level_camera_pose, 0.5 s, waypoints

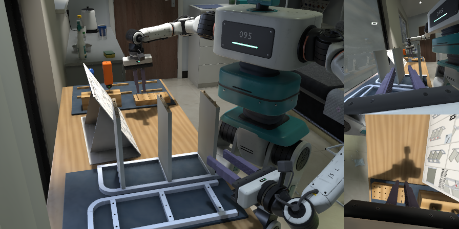R -147 555 1443, 6 99 11, -98 8 -20, 18. L 127 477 729, -54 0 84, 84 -1 54, 45. Base. Camera 675, 0 43 90, 100 0 0
R463639611506599511402508480018 L532619432446500584584499554045 B500500500

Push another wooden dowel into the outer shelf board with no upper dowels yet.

R457645628501600500403501475018
